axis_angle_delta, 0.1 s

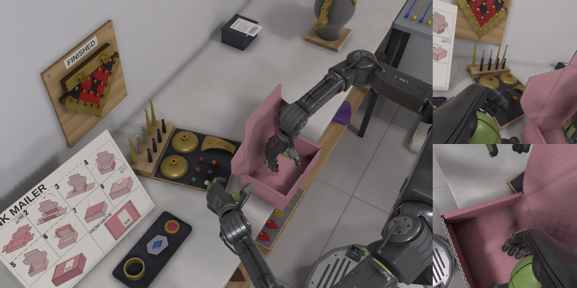R 434 5 64, -40 -28 -87, 78 39 -49, 57, tips 15 11 125, 21 83 126, 4 83 126, -13 84 121, -28 85 109. L 521 198 110, 2 -78 -62, -100 1 -4, 50, tips 15 -14 124, 21 -80 125, 4 -79 126, -12 -80 122, -27 -82 109. Base. Camera 147 877 1262, 34 -54 -77, -85 -53 0

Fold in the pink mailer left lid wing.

right position: 0.2 0.0 -2.6; rotation: 0.66 -0.73 -0.19 0.8; gripper: 5.7; thumb: 0.0 0.0 0.0; index: 0.0 0.0 0.0; middle: 0.0 0.0 0.0; ring: 0.0 0.0 0.0
left position: 0.0 -0.1 0.0; rotation: 0.43 0.64 -0.63 0.1; gripper: 5.0; thumb: 0.0 0.0 0.1; index: 0.0 0.0 0.0; middle: 0.0 0.1 0.0; ring: 0.0 0.0 0.0
base: 0.0 0.0 0.0
